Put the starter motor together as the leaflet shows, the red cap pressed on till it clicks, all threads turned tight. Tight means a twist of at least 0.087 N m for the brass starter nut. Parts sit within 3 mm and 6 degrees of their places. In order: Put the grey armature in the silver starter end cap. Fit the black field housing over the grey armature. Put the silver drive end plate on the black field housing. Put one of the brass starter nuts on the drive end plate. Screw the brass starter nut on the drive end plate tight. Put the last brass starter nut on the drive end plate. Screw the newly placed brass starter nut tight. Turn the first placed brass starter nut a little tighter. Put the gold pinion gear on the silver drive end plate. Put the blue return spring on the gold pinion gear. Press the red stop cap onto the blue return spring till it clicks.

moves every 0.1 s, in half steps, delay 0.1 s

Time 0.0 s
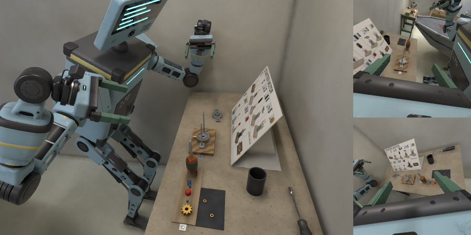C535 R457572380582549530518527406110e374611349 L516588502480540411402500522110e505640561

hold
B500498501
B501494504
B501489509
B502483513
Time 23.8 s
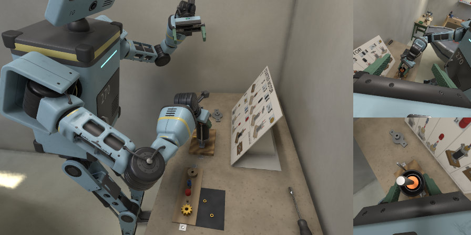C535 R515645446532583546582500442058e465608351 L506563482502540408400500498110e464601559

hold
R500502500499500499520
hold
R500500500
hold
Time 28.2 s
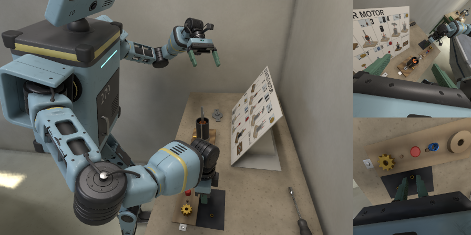C535 R507665366500600501521499598022e451587318 L525594480522562425414476455110e462604559

L546630521525450520500
L539630525526452516500
L530626530526454513500e487514499
L523616534523458507500e487510502
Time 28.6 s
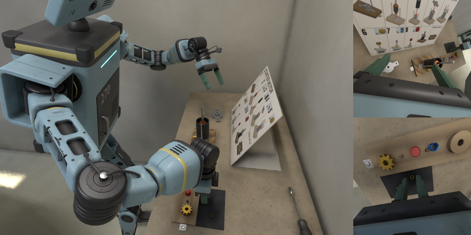C535 R507665366500600501521499598022e451587319 L535626486536580453443478420110e459609558

L514606535523462502500e486512501
L509594532521466500500e487514499
L506580529518472498500e490512499
L502566524515478495500e492510500
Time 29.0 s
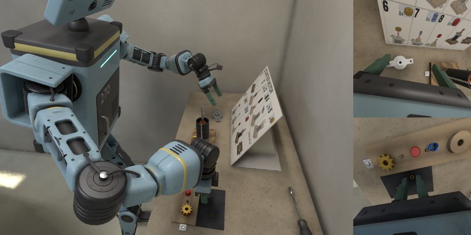C535 R507665366500600501521499598022e451587319 L537645493544586474464490407110e457611558

L500550521513484495500e492508500
L498538517508488497500e492506500
L499526510506492497500e494504500
L499512504
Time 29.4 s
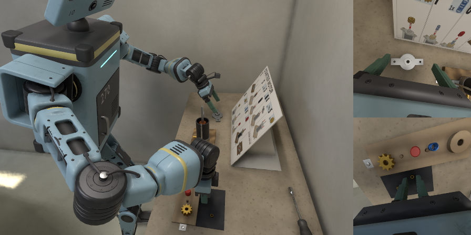C535 R507665366500600501521499598022e451587319 L537656497549586487475499403110e455613558

hold
L500500500
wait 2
L504524504500498500460
L510548507501496501460
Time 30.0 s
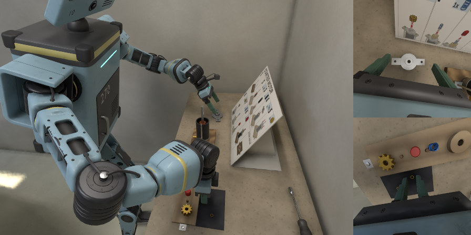C535 R507665366500600501521499598022e451587319 L537657497549586487475500403110e455613558

L510552504501496501460
L510538501501498499460
L506524500501500499466
L503512500500500500500
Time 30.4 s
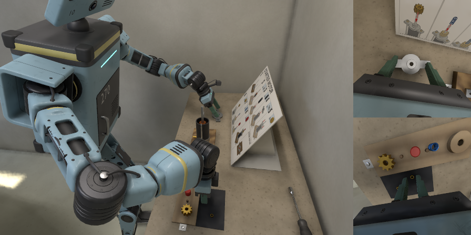C535 R507665366500600501521499598022e451587319 L539667498549586489478501403066e454616555

hold
hold
L499500499500500500460
L500500500500500500460
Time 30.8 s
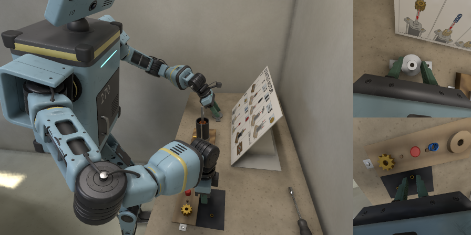C535 R507665366500600501521499598022e451587319 L539668498549586489478501403039e454617554

L500500500500500500468
hold
hold
hold
L500470500
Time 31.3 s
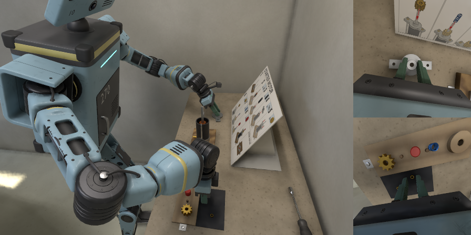C535 R507665366500600501521499598022e451587319 L539668498549586490478501403025e454617554

L498440496
L492422482500502500500
L480420466500504500500
L475418450500504500500
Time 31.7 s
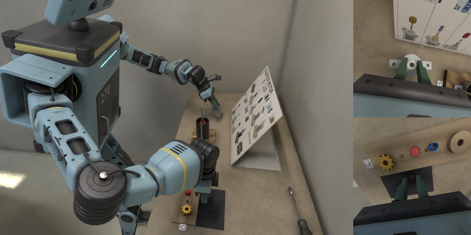C535 R507665366500600501521499598022e451587319 L537653494549586489476501403025e457613556

L472422439501504501500
L470424435501506501500
L470424435500506500500
L470422435500506500500
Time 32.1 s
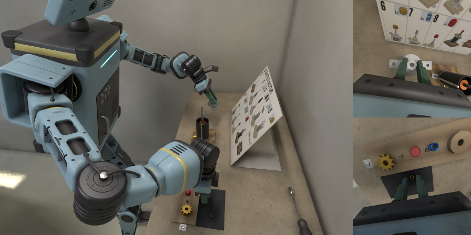C535 R507665366500600501521499598022e451587319 L532638482549587488473501404025e463612551

L470424435499504501500
L470426435499504501500e549474453
L470424432500504500500e558450458
L467426429500506500500e561428463
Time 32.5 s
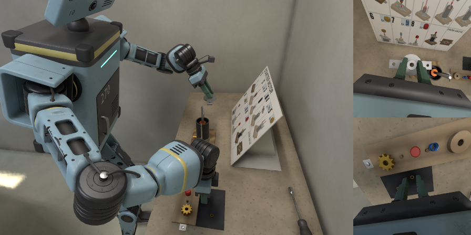C535 R507665366500600501521499598022e451587319 L525621468548587485470500405025e472608541

L466436428500506500500e558420463
L467468429499506501500e545436463
Re501494499 L469502433499506501500e526470459
L473522443e511500458
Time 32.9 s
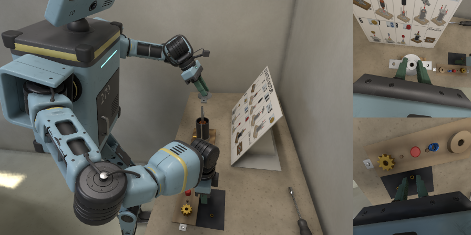C535 R507665366500600501521499598022e451587319 L518611452547587483466500406025e484593533

L481526456
L489520476
hold
hold
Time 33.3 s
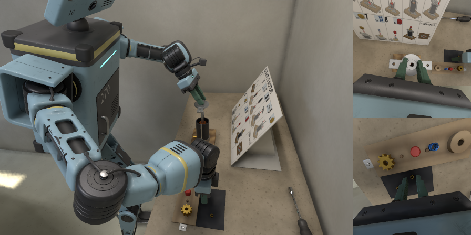C535 R507665366500600501521499598022e451586319 L515615444547587483465500406025e486594526

hold
L503502503
L503506506
L505506507
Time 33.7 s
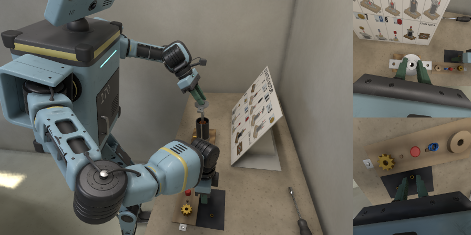C535 R507665366500600501521499598022e451586319 L515616445547587483465500406025e486594526

L503506506
L502508504
L501510501
L500512500
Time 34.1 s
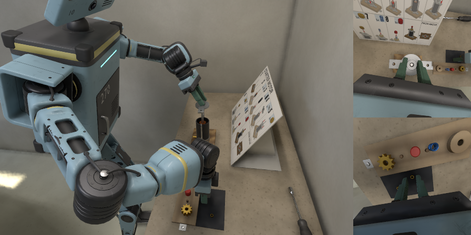C535 R507665366500600501521499598022e451586319 L516617446547586483465500406025e485595527

L500512500
L500508500
hold
hold
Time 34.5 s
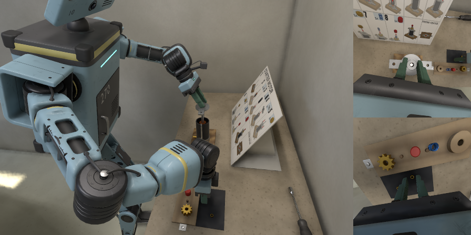C535 R507665366500600501521499598022e451586319 L516620446547587483465500406025e485596528

hold
L500524500
L500548500
L500556500
L500548500
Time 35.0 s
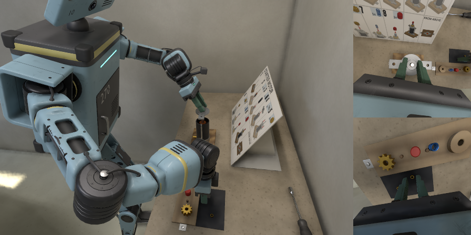C535 R507665366500600501521499598022e451586319 L516626446547587483465500406025e483598528

L500538500
L500526500
L499526501
L499534501
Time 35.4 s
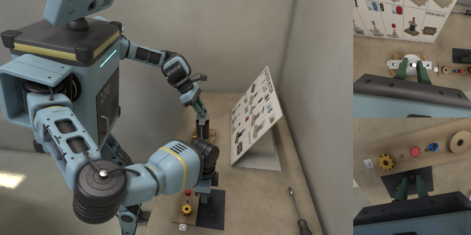C535 R507665366500600501521499598022e451586319 L516632446549586483465501406025e481602529

L499536501
hold
L497534500502498507500
hold
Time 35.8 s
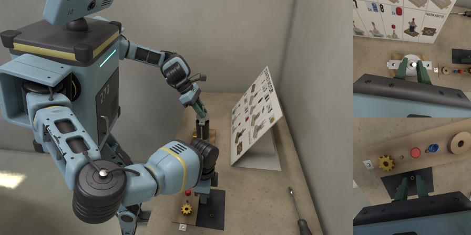C535 R507665366500600501521499598022e451586319 L516632446550585482465500406025e481602530

hold
L497524500
L497512500
L497502500
L496494502
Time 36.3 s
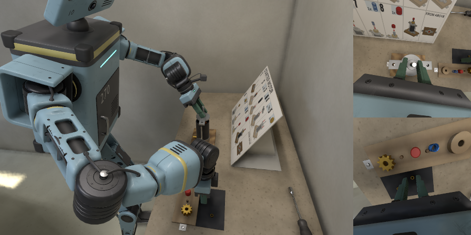C535 R507665366500600501521499598022e451586319 L516632446548586482465500406025e481602529

L497492500
L500492500
hold
hold
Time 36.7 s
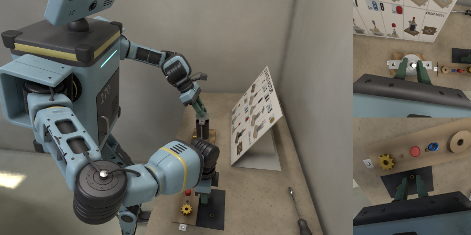C535 R507665366500600501521499598022e451586318 L516631446547586483466500406025e481602529

L500500500500504494500
L497500500498508490500
L497502500
hold
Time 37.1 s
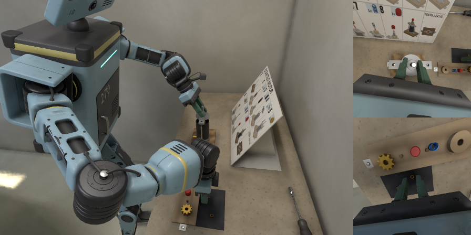C535 R507665366500600501521499598022e451586319 L515631446550584481463501407025e481602530

hold
hold
hold
L499502499500500497500
L500504497
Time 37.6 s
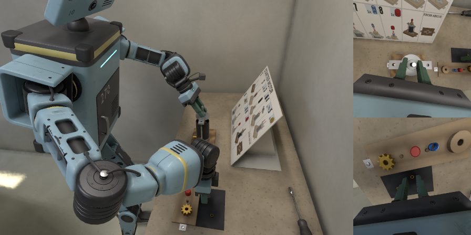C535 R507665366500600501521499598022e451586319 L516631446550584480462501407025e481602531

L500506497
L500506500499500499500
L500508500
L500510500
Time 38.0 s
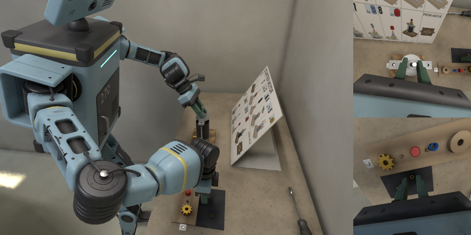C535 R507665366500600501521499598022e451586319 L515632445552583480462501407025e480603531

hold
hold
hold
L500508500
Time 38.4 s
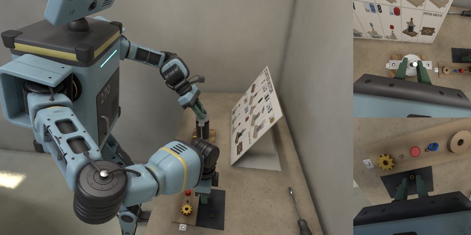C535 R507665366500600501521499598022e451586319 L515634445552583480462501407025e480603531

L500514500
L500518500
L500516500
hold
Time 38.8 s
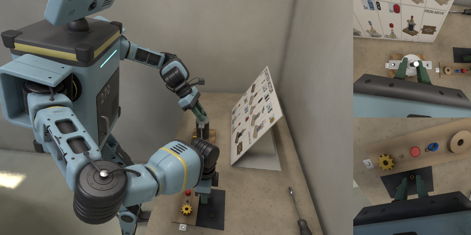C535 R507665366500600501521499598022e451586319 L515636445552583480462501407025e479605531

hold
hold
L500504500501500501518
L500502500
hold
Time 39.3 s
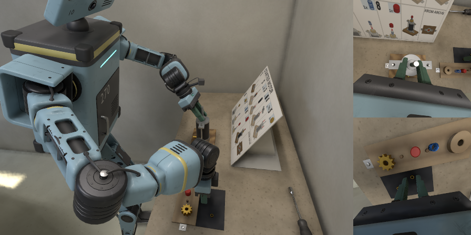C535 R507665366500600501521499598022e451586319 L515636445552583480462501407029e479605531

hold
hold
hold
L481482509
L466462520500502500500
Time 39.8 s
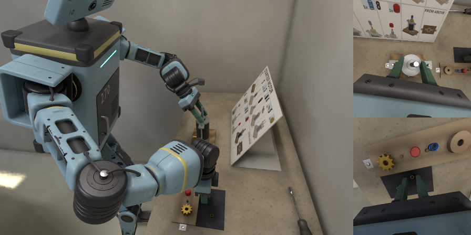C535 R507665366500600501521499598022e451586319 L514635446552583480462501407043e479604532

L474454531500510500500
L491460543501518501500
L511468550501528501500e488460573
L525474555501534501500
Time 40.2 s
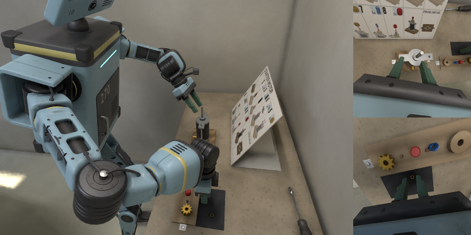C535 R507665366500600501521499598022e451586319 L510627453549584476453502412043e478601539

L529476557501534501500
L531476558501534501500
L529478557501536501500
L531476558501536501500
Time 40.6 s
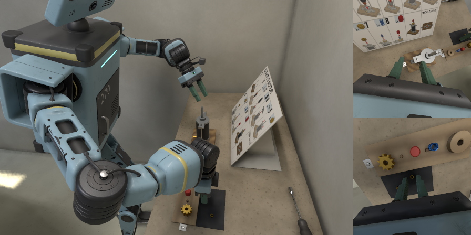C535 R507665366500600501521499598022e451586318 L517622466540584465432502427043e473592555

L531476558501536501500
L530478560501536501500
L530478560501536501500
L528478558501536501500
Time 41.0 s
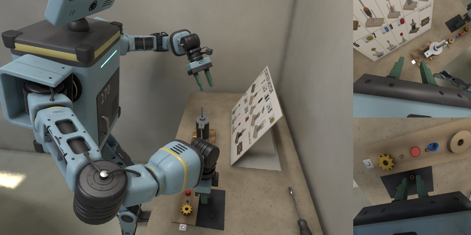C535 R507665366500600501521499598022e451586318 L524616479528585456415501448043e467585565

L528478558501536501500
L530478560501536501500
L530476562503536500500
L528478561503532500500
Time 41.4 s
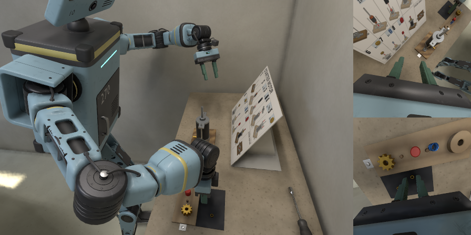C535 R507665366500600501521499598022e451586318 L530611492514586450404500473043e465581568

L529478557503520500500
L526482546
L514490526
L505498510
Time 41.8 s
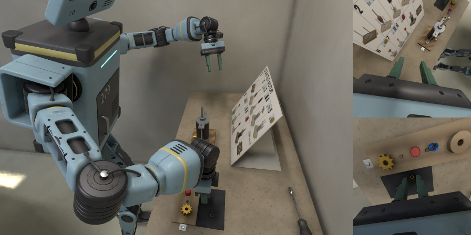C535 R507665366500600501521499598022e451586318 L535607503508586450401500485043e466579567

hold
hold
R500504500500510500500
R500506500500520500500
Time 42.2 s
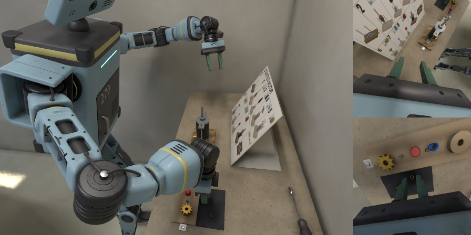C535 R507665366500600501522499598022e451586319 L536607504508586450401500485043e466578567

R500510500500524503500
R501512499500524503500
R501514499499518501500
R500514500500508500500
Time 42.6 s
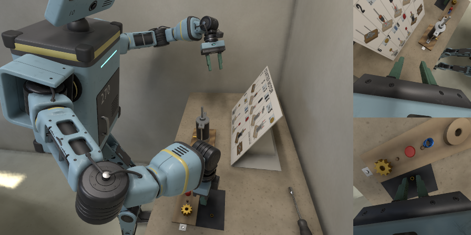C535 R507667366498600501538500592022e452588319 L536607504508586450401500485043e466578567

R499514501500502500500
R500512500
hold
hold
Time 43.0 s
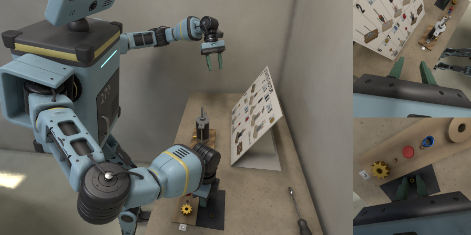C535 R507670366498600501540500592022e452589320 L536607504508586450401500485043e466578567

R500502500500500500478
hold
hold
hold
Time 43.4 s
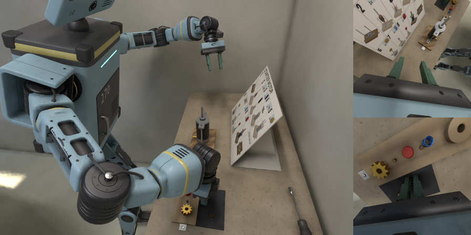C535 R507670366498600501540500592009e452589320 L536607504508586450401500485043e466578567

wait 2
R500472500
R502444504
R504432525500490500500
R504436549500480500500 L500500500
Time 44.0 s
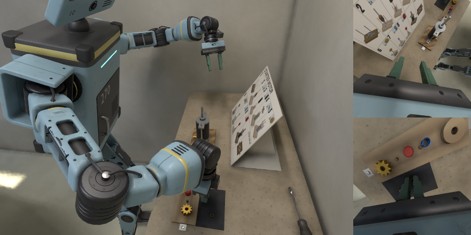C535 R508664366499600501540500592009e452587319 L536607504508586450401500485043e466578567

R506444571500472500500
R508452583500468500500
R508456589500466500500
R507456590503464500500
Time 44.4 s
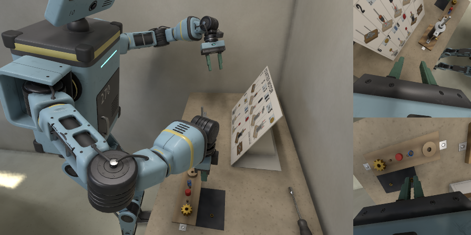C535 R509651380499600500521500598009e459583324 L536607504508586450401500485043e466578567

R508454589503464500500e549480553
R508454589500464500500
R508456589500466500500
R507458590501466499500
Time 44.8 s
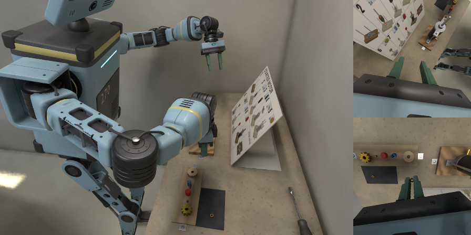C535 R510640403499600501491499600009e472579339 L536607504508586450401500485043e466578567

R508456589501466499500
R507458587500466500500
R508462586500468500500
R508474583501470499500
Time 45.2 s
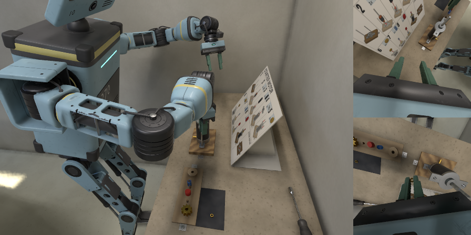C535 R512632420499600501468499595009e478575351 L536607504508586450401500485043e466578567

R506498562501480499500
R503520538500490500500
R501520517
hold
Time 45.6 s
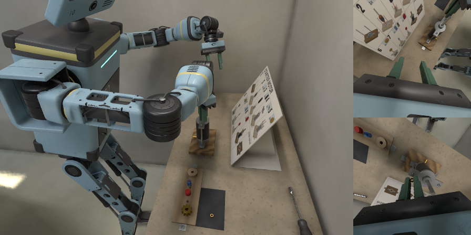C535 R513631434499600501453499588009e482575363 L536607504508586450401500485043e466578567

hold
hold
R496502496
R491506495
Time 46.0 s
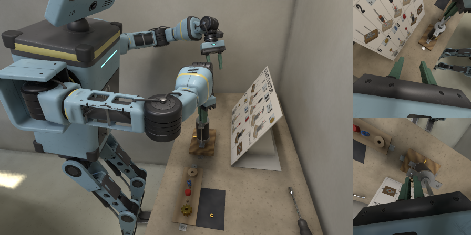C535 R513631434499600501453499588009e482575364 L536607504508586450401500485043e466578567

R491508495
R491508495
R496508499
R501510501
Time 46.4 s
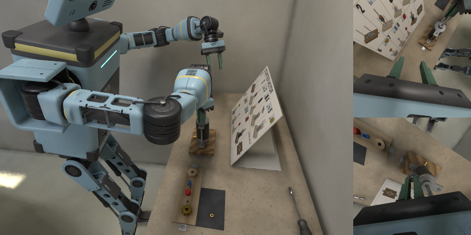C535 R511633433499600501453499588009e481576362 L536607504508586450401500485043e466578567

R501512501
R500512500
R500508500
hold
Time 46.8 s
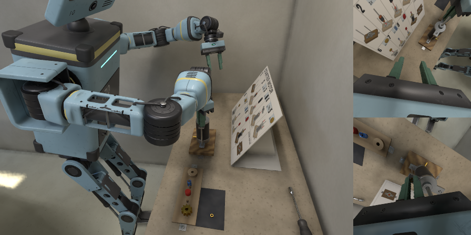C535 R511635434499600501453499588009e481577362 L536607504508586450401500485043e466578567

hold
R500502500500548497500
R500502500499598499500
R500502500500614500500
R500502500500616500500
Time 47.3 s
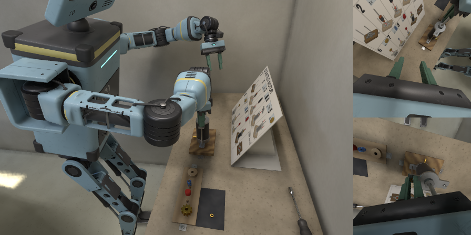C535 R511635434500600500487500599009e481578362 L536607504508586450401500485043e466578567

R500502500500616500500
R500502500500616500500
R500502500500618500500
R500502500499616499500
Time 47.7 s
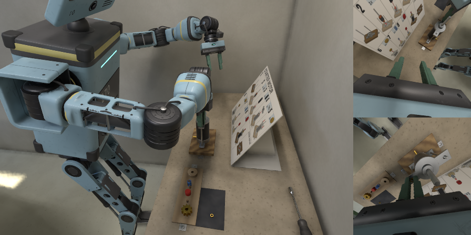C535 R511635433499600501568500573009e481581363 L536607504508586450401500485043e466578567

R500502500499616499500
R500502500500616500500
R500500500500618500500
R500500500500616500500
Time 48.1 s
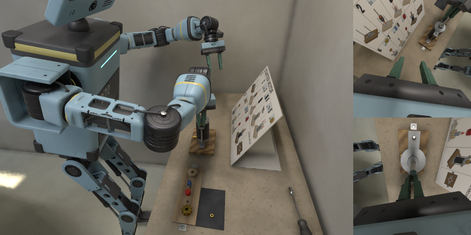C535 R511636433499600500599501484009e480585363 L536607504508586450401500485043e466578567

R501500501500616500500
R501500501500616500500
R501500501500616500500
R500500500500616500500
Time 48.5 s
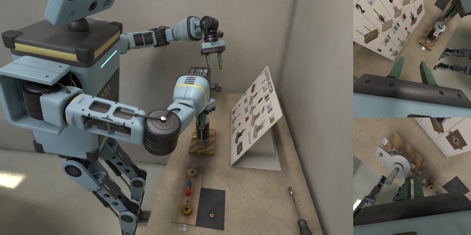C535 R511636433499600500550501414009e479588364 L536607504508586450401500485043e466578567

R500500500499616499500
R501500501499616499500
R501500501500616500500
R501500501500614500500
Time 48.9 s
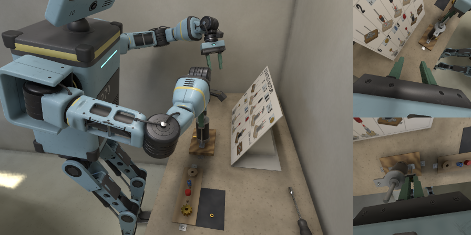C535 R511636433499600500476500403009e478592365 L536607504508586450401500485043e466578567

R501500501499614499500
R501500501499616499500
R501500501500616500500
R501500501500608500500
